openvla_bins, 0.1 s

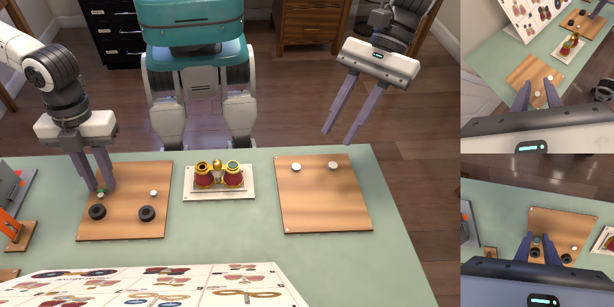R -271 63 655, 4 76 64, 100 -4 -1, 28. L 209 -39 603, -38 87 32, -75 -49 45, 34. Base. Camera 559, -3 -65 -76

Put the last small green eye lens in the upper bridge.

128 128 128 128 128 128 30 128 128 128 128 128 128 69 128 128 128
